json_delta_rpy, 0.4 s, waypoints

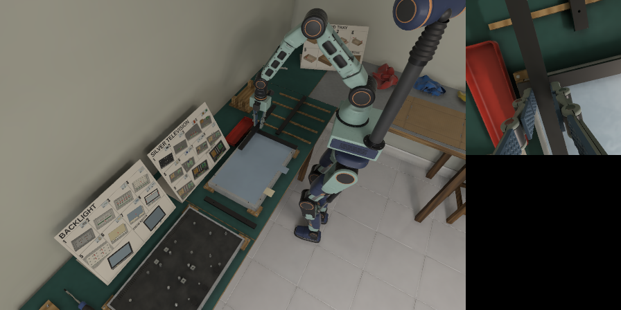R 472 27 99, -1 -1 -100, -99 15 1, 23. Base. Camera 147 1178 1226, 25 -60 -76, -92 -39 0

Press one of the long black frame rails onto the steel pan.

{"arm": {"position": {"x": 0.4, "y": -0.1, "z": -0.1}, "grip": 0.00}, "base": {"forward": -11.4, "left": 42.5, "turn_left": 1.8}}
